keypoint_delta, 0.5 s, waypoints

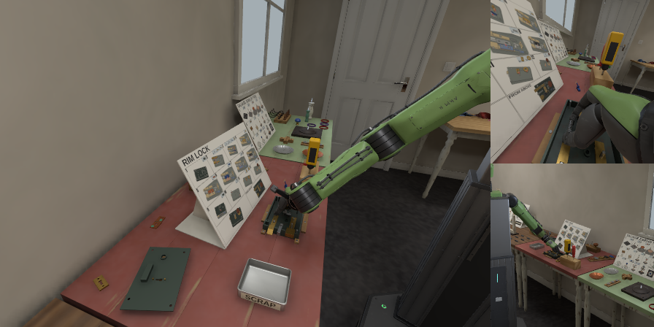R 139 522 672, -34 90 27, 40 -12 91, 15, tips 15 25 125, 15 66 126, 6 44 68, -10 41 60. Base. Camera 550, 2 45 89, 100 -3 0

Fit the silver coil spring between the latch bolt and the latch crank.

R500500500498501496502500504t500498500i500502500m500500500r500500500
